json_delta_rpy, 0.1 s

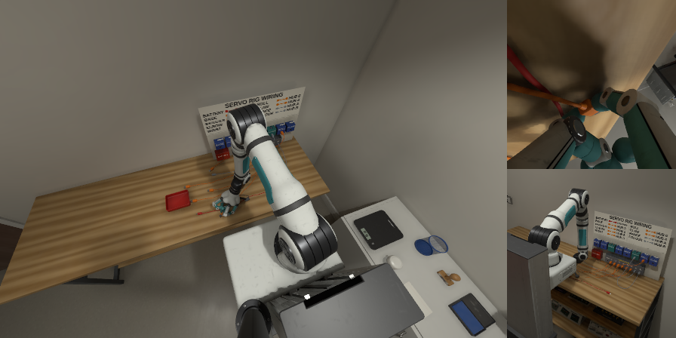R 389 210 17, -32 58 -75, -36 66 66, 38, tips 0 28 100, 13 -5 147, 16 22 108, -15 20 107, -14 -5 146. Camera 10 164 949, 53 -19 -83, -33 -95 0

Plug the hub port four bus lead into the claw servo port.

{"arm": {"position": {"x": -0.3, "y": 0.2, "z": 2.8}}}
